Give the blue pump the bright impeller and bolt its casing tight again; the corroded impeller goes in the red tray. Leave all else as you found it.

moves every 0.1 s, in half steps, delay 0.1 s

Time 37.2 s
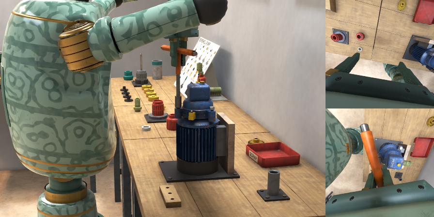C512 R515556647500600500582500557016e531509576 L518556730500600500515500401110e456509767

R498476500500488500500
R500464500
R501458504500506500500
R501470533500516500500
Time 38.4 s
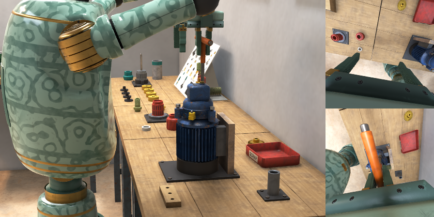C512 R535552663500600500599500516016e528505592 L518556730500600500515500401110e456509767

R500508498
hold
hold
hold
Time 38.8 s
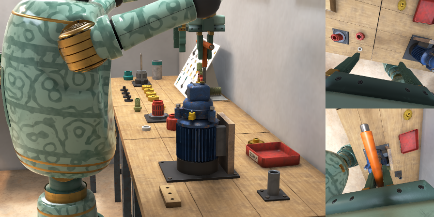C512 R536554663500600500599500516016e528507592 L518556730500600500515500401110e456509767

hold
R500500500
R500504500
R500508500
R498510500e506516501
R498510498e506516499
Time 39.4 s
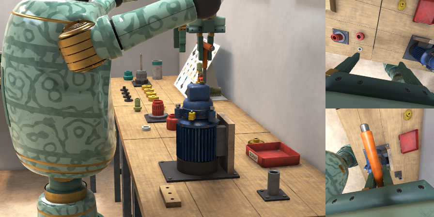C512 R536555663500600500599500516016e529509592 L518556730500600500515500401110e456509767

R498510498e504510501
R500506500500474500500
R500502500500428500500
R500502500500394500500
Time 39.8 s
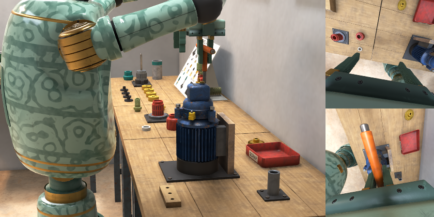C512 R536557663500600500595500530016e529509592 L518556730500600500515500401110e456509767

R500502498500384500500
R500502498500408500520
R500502498500454500500
hold
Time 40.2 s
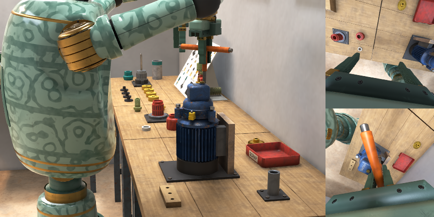C512 R536557663500600500552500585036e528507591 L518556730500600500515500401110e456509767

hold
hold
hold
R500500500
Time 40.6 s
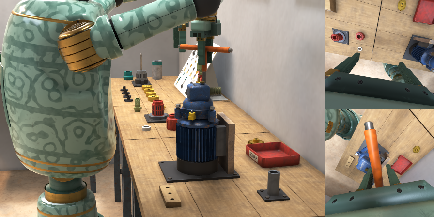C512 R536557663500600500551500586036e528507591 L518556730500600500515500401110e456509767

hold
hold
hold
hold
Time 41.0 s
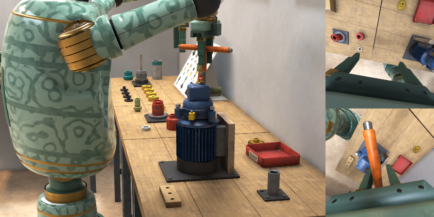C512 R536558663500600500551500586036e528507591 L518556730500600500515500401110e456509767

hold
hold
R498460500
R500422500
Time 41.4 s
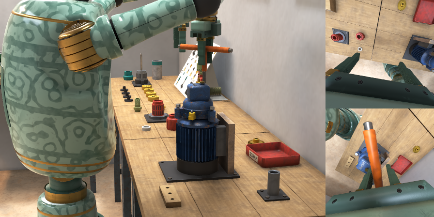C512 R536555663500600500551500586036e528505592 L518556730500600500515500401110e456509767

R508410499
R524422500
R547452510
R557490525
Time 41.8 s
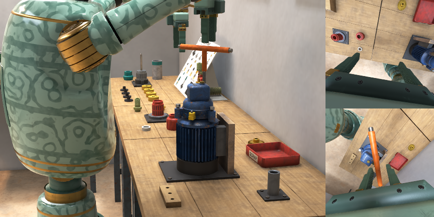C512 R540539663500600500551500586036e523497593 L517556730500600500515500401110e456509767

R530524550
R491544567500500498464
R446548556
R414542529500502498500e510520502
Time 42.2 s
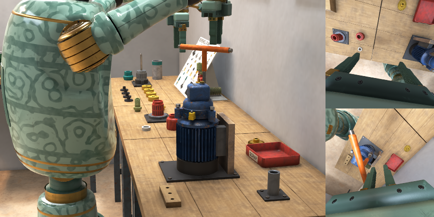C512 R541546675500600499551500586000e521501606 L518556731500600500515500401110e456509767

R400524478500508500500e523512457
R407508434502516500500
R448500396502522500500
R499498382500522502500
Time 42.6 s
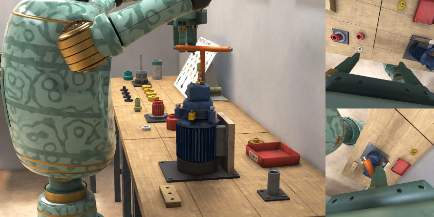C512 R525549668501600500557499582000e525502598 L518556731500600500515500401110e456509767

R557498402498522502500
R599500441498522502500
R611500504500522502500
R598500558500522500500
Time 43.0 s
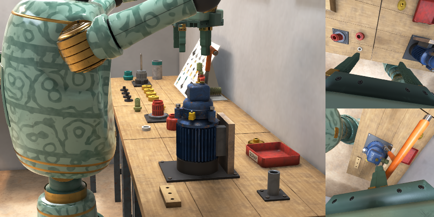C512 R541549652500600500572500570000e528503582 L518556730500600500515500401110e456509767

R552500602498522500500
R499500617498522498500
R438500595501520496500
R396500556500520498500e489504533
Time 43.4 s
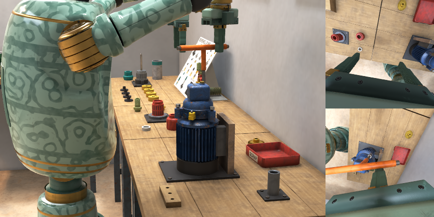C512 R546549671499600499581501559000e524503601 L518556731500600500515500401110e456509767

R386498494502522498500e512502476
R400498441502522500500
R448500398500522500500
R501498383500522502500
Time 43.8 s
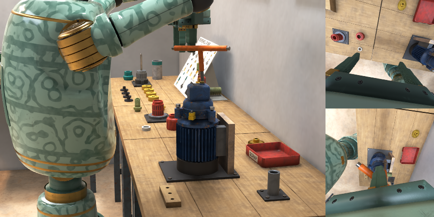C512 R524549668501600500589499546000e525504598 L518556731500600500515500401110e456508767

R558500402500522502500
R598500443500522502500
R611500504498522502500
R600500559498520500500
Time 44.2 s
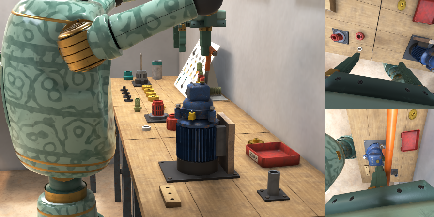C512 R539549651500600501595500530000e529504580 L518556730500600500515500401110e456508767

R553500600498520498500
R499498615500522498500
R438498595500522498500e476510587
R397498558501520496500
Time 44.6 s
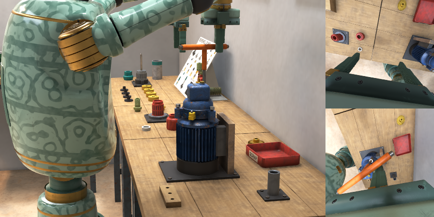C512 R543549673499600499599501513000e524505604 L518556731500600500515500401110e456508767

R387500496500520498500
R400498439500522500500
R448498398502522500500
R499500382500522500500
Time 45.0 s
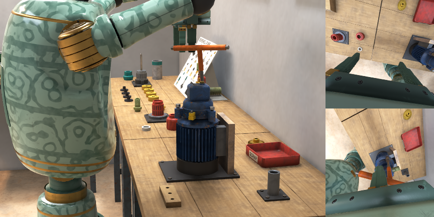C512 R525549667501600500600499499000e526505599 L518556731500600500515500401110e456509767

R558500404500520502500
R598500443500520502500
R611500504498522502500
R600500559498522502500
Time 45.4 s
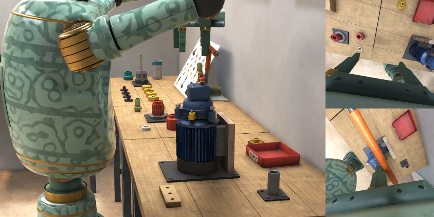C512 R541549652500600500598500482000e529506582 L518556730500600500515500401110e456509767

R552500602498522500500
R497500615500522498500e472510621
R438498595501520496500e476512583
R398498556501520496500e488506535
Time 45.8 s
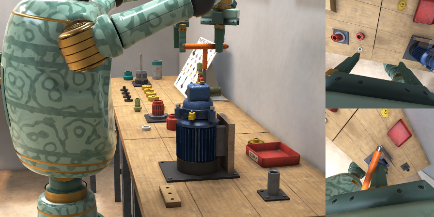C512 R546549671499600499595501468000e526506601 L518556731500600500515500401110e456508767

R385498495500522498500
R398500439500522500500
R446500396502520502500
R501498383500520502500
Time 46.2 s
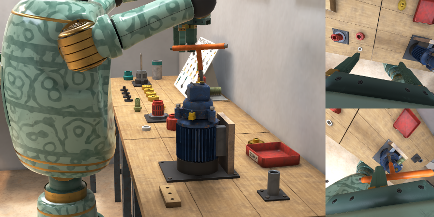C512 R524549664501600500588499452000e528508593 L517556731500600500515500401110e456508767

R558498402500522502500
R599500441498522502500
R611500504498522502500
R600500559498522500500
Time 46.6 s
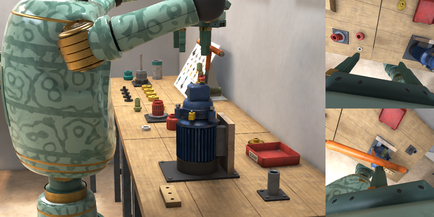C512 R539549651500600500580500440000e530508580 L518556730500600500515500401110e456508767

R552500602500520498500
R506494612500520498500
R489468567
R488442510500504498500
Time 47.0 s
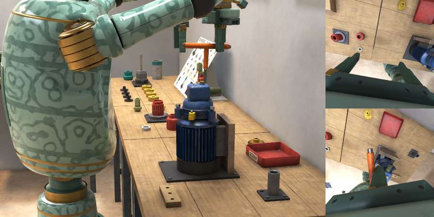C512 R547548670499600499570500429000e526507601 L518556731500600500515500401110e456508767

R474440471e497470471
R456456460502500498540
R449482467500500500540
R455500478500500500540
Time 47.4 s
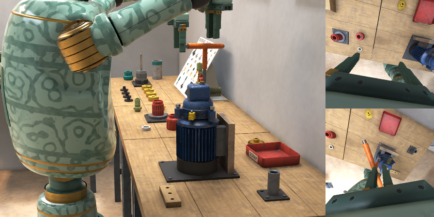C512 R540538664501600500570500428040e525501596 L518556730500600500515500401110e456508767

R473506490500500502524
R490504496
hold
hold
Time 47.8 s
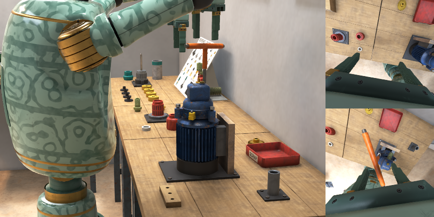C512 R536539663500600500570500428064e526502594 L518556730500600500515500401110e456508767

hold
R498534512490492500500
R500568524480486501496
R499580518484488501500
R499572504494496501470
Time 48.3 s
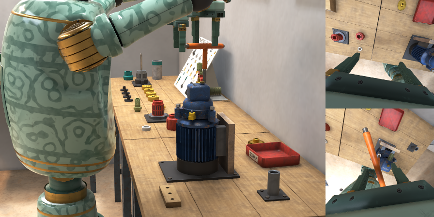C512 R536546666499600493573495432060e525504600 L518556730500600500515500401110e456508767

R499546494
R499518494502500498469
R498504500
L498500502
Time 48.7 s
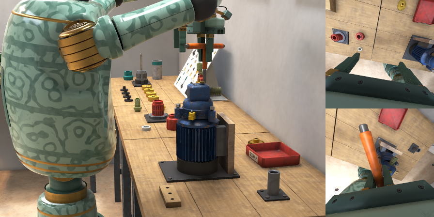C512 R536556666499600490575494434016e527509600 L518556730500600500515500401110e456508767

hold
R500500498502494500500
R500502488510458502500
R499502480520418503500e521514445
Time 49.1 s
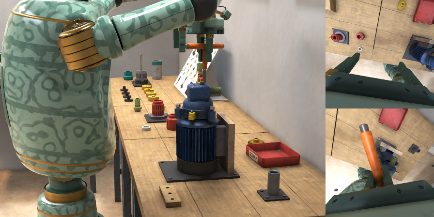C512 R536556666500600491576494435016e527509600 L518556730500600500515500401110e456509767

R499500482515400505500e513506458
R499496492506396503500e503496484
R496496499500396502500
R496496501498398500500
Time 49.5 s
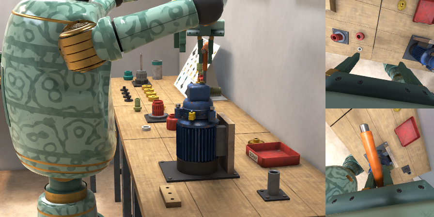C512 R536557663500600501600500496016e530511591 L518556730500600500515500401110e456509767

R498496500500396500500
R500494498500404502500
R500486498500444502500
R498476498500488500500
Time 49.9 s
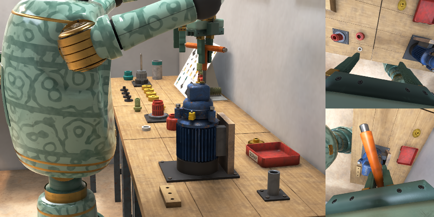C512 R536557663500600500576500565016e529507592 L518556730500600500515500401110e456509767

R498464500
R498452500500504500500
R498436500500506500500
R501422496500512498500
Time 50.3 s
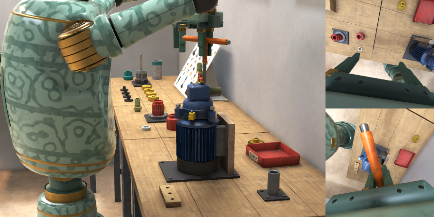C512 R536550663500600500572500569016e527503592 L518556730500600500515500401110e456509767

R503410480500516500500
R505408458500520500500
R510436425500520500500
R517472395498520500500
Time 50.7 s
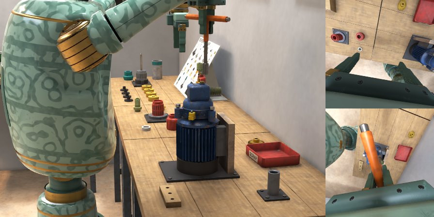C512 R537532659500600500580500561016e522493590 L518556731500600500515500401110e456508767

R523498382498518500500e509510394
R529514385500518500500e507520394
R540536401500518502500e506528412
R554556416498518502500e509538431
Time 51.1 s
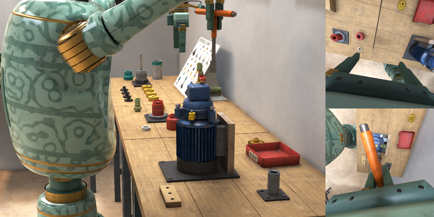C512 R542530636501600501587499549016e523493568 L518556730500600500515500401110e456509767

R565570427498518500500
R567574436498518498500
R567576438500518500500
R567574440500518500500
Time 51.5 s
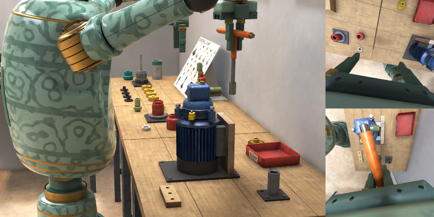C512 R555544620500600500593500537016e525502555 L518556731500600500515500401110e456509768

R567576438500518500500
R567576440500518498500
R564578442500518498500
R557580447498516500500
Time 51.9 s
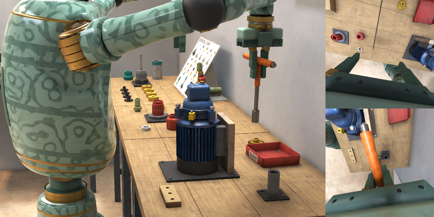C512 R570561607500600500597500524016e526512549 L518556730500600500515500401110e456509767

R541588462498512500500
R522590479
R508572491500500498500
R502548498
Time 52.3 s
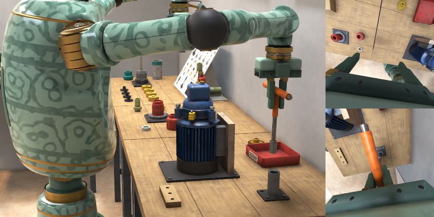C512 R579582598499600499599501515016e528525547 L518556730500600500515500401110e456509767

R498522502
R498508502
hold
hold
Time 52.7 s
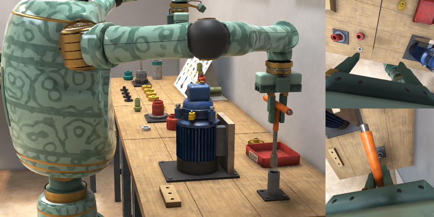C512 R579587598500600500599500516016e528526547 L518556730500600500515500401110e456509767

hold
R500508502
R502522502
R502528502
R502528500
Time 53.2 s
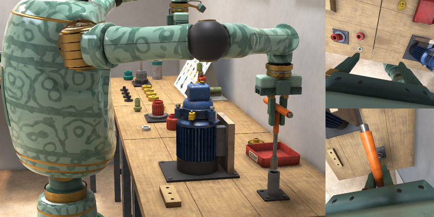C512 R580589598500600500599500516016e529528547 L518556730500600500515500401110e456509767

R498534500
R498540500
R498544500
R498544500
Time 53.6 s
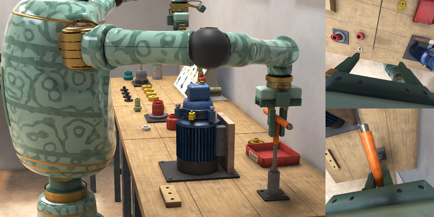C512 R580597598500600500599500516016e529532548 L518556730500600500515500401110e456509767

R498534500
R500522500502500500524
R498512500
hold
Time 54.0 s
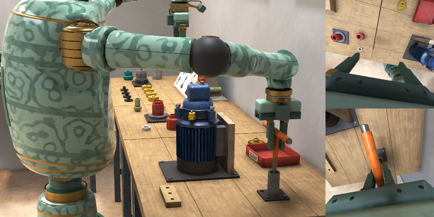C512 R580605598500600500599500515040e529537548 L518556731500600500515500401110e456509767

hold
hold
hold
hold
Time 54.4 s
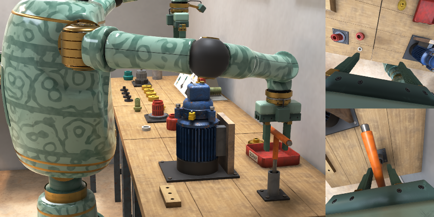C512 R580606598500600500599500516040e529537548 L518556731500600500515500401110e456509767

hold
hold
hold
hold
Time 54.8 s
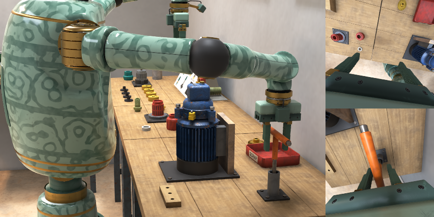C512 R580606598500600500599500516040e529537548 L518556730500600500515500401110e456509767

hold
hold
hold
hold
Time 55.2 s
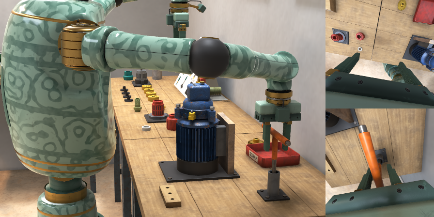C512 R580606598500600500599500516040e529537548 L518556730500600500515500401110e456509767

R500468500
R500434502
R493406507
R486396514498496500506
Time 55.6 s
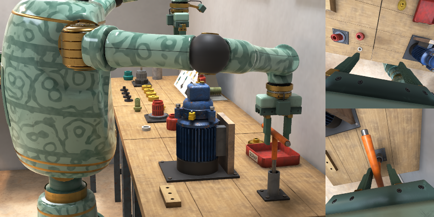C512 R580599598500600500599500516040e529533548 L518556730500600500515500401110e456509767

R469400531500470500500
R451414551500444500507
R437424563500432500500
R432432568500430502506
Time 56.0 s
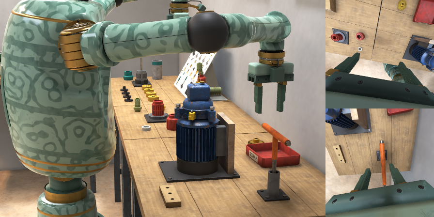C512 R574579605501600500593499536052e528521548 L518556730500600500515500401110e456509767

R432436570500430502500
R432440572500432502507
R427452575502432502500
R422466579502430500506
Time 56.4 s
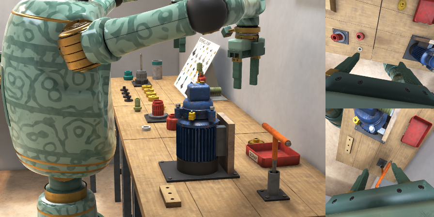C512 R559565620500600500564500577065e528511555 L518556730500600500515500401110e456508767

R418482580500430500500
R420492582500432502506
R424498579502434502500
R432500570502438502500
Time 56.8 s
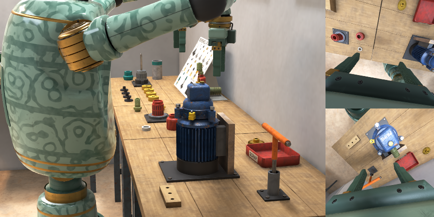C512 R542560637500600499517501599077e529506566 L518556730500600500515500401110e456508767

R450504549502458500500e505506545
R469508529502480500500
R488508512
R497504504
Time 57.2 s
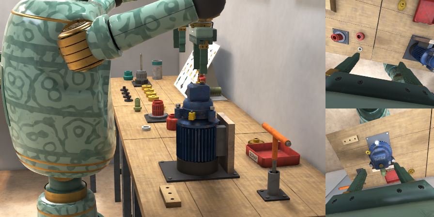C512 R531561648500600500485500599077e530507576 L517556731500600500515500401110e456508767

R500502500
hold
hold
hold
